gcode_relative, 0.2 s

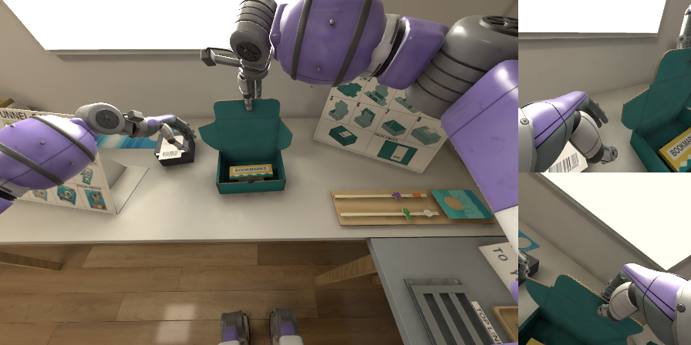R 595 -6 1050, 0 0 -100, 100 0 0, 0, tips 15 40 124, 21 52 125, 4 53 125, -13 53 122. L 585 199 931, -8 -53 -85, -99 14 0, 45, tips 15 -17 124, 21 -77 126, 4 -77 125, -12 -78 122. Base. Camera 149 -5 1329, 59 -4 -80, -7 -100 0

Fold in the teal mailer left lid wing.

T2 G91 G1 X0.3 Y-2.2 Z0.5 A0.0 B0.0 C0.0 S43.9
